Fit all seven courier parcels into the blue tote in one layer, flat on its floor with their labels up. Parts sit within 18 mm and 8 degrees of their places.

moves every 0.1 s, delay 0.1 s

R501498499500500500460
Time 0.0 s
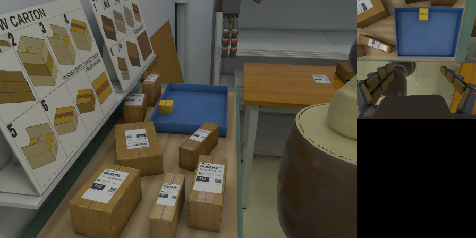C528 R540571497500600500510500600132e599444433

R500501496500498500460
R497504491500495500460
R494509483500491500500
R490513475500487500460
R488516471500484500460
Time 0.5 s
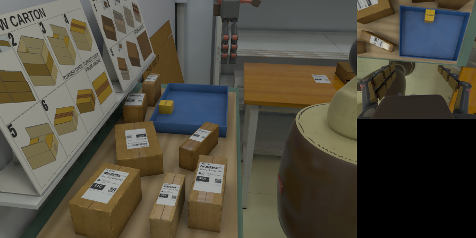C528 R538574492501600500500500600116e599445432

R487518469500483501460
R488518468500483501461
R488518468499482501500
R487518469499482501500
R487519469499483500500
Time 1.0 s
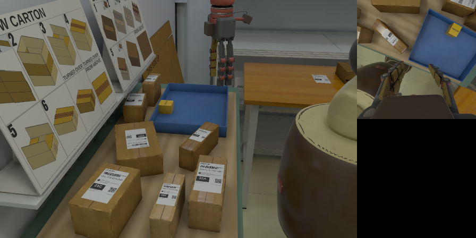C528 R531585476501600500467500594070e595446430

R487518469499483500500
R487518469499482501500
R487518469499482501500
R487518469499482501500
R487519469499482501500
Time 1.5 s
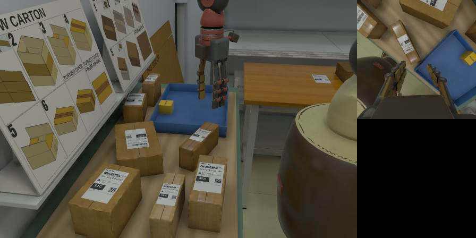C528 R523596459501600500438501579063e588449429

R487519469499483501500
R487517470499483501500
R488516472499484501500
R491513478499487501500
R494509485499491501500
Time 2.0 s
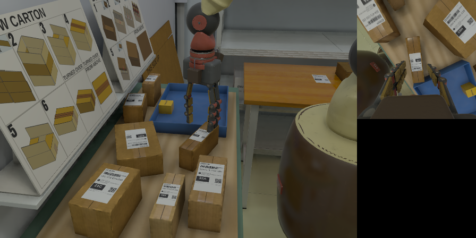C528 R516606443501600500417501555063e578453427

R497504492499495501500
hold
R501498500
R501499500500500500500
hold
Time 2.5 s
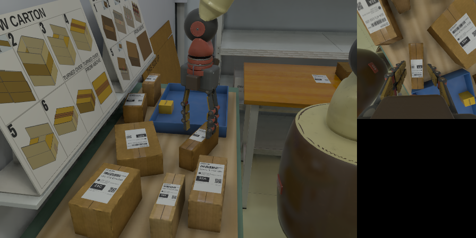C528 R515608440501600499413501550063e575454426

hold
R501505501
R501515503501500500470
R501521503
R500520502
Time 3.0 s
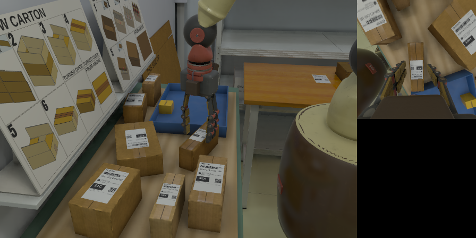C528 R515613440501600500413501550063e572456427

R501513501
R502505500
hold
hold
hold
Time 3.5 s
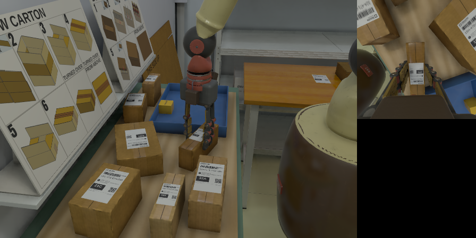C528 R515618440501600501413501550046e567459428

hold
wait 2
R501497501
hold
hold
R501496500
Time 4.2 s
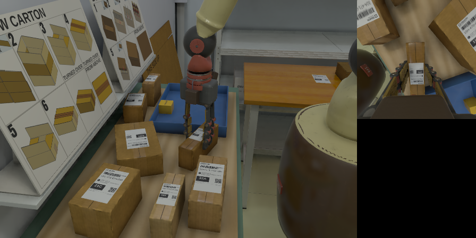C528 R515618440501600501413501550046e567459428

R498488500500499500500
R495479501500498500500
R491467506499497499500
R487462514499496499500
R485466528500495499500
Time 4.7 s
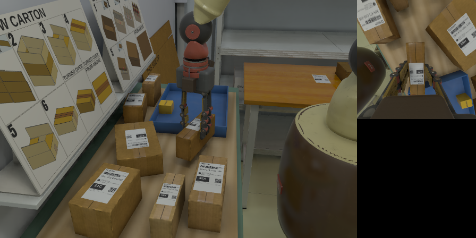C528 R511608442502600500412501547046e572456427

R487476540500494499500
R489486549500494500500
R490492554500495500500
R492496555501495500500
R493498555501495501500
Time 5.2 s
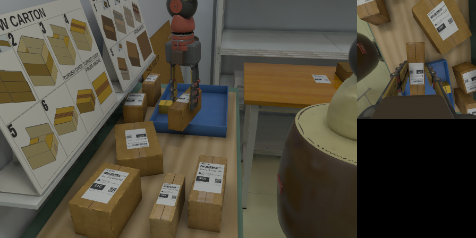C528 R504599466503600498407503537046e571455435

R493500555501495501500
R493500555502495500500
R493501554502496500500
R493501554501496500500
R493502554501495500500
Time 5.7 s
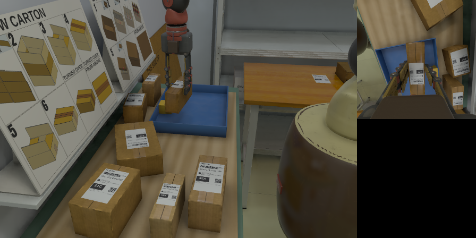C528 R500599496502600499404503529046e565461449

R493502554501495501500
R493502553501495501500
R493502552502495501500
R493503550502496500500
R494504546502496500500
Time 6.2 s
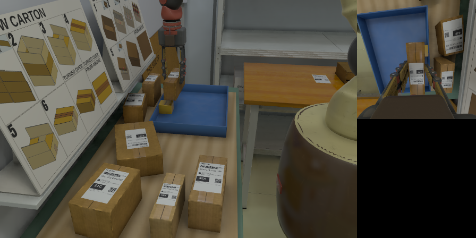C528 R495602525502600499402502519046e559471466

R495504536
R497502523501498501500
R500500509
R501498501
R501497498501500500500
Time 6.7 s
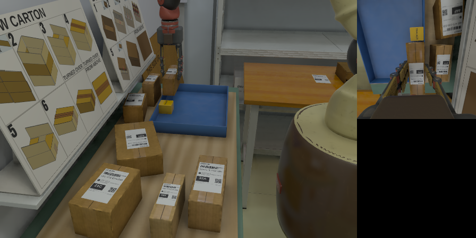C528 R493604539502600499401502515046e556480475

hold
R500499499
R500503498
R499506497501500501500
R499509498
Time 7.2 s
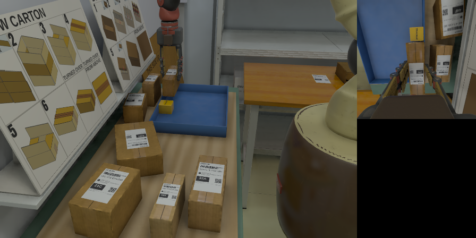C528 R493605539502600500401502515046e555480475

R500512499
R500519499
R499524499
R499518499
R500508499
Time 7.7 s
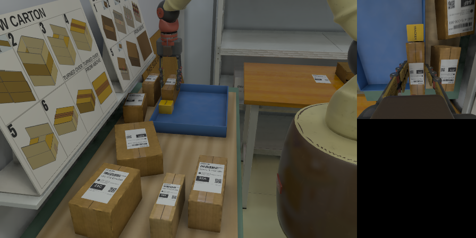C528 R492616539502600500401502515046e553485477

hold
hold
R501499499500500500515
R500499500500500500508
hold
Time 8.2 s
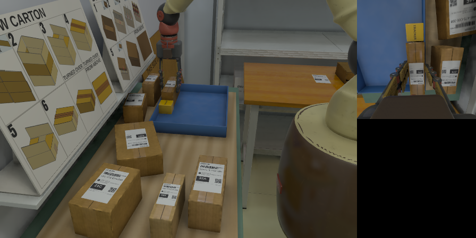C528 R492617539501600501401501515046e552486478

R501499499
hold
hold
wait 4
R501498498
hold
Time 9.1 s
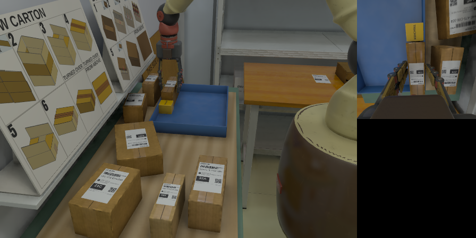C528 R491617539501600501401501515054e552486478

hold
hold
R502489497501500501500
R502479495502500502500
R503470492503499503500
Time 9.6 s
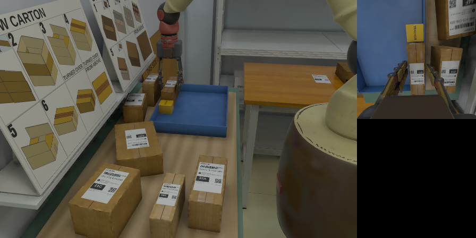C528 R492615538500600501401500515054e553485477

R504466489504499503500
R504460485507497504500
R504458481509495504540
R501467477511492503540
R498479476513490502540
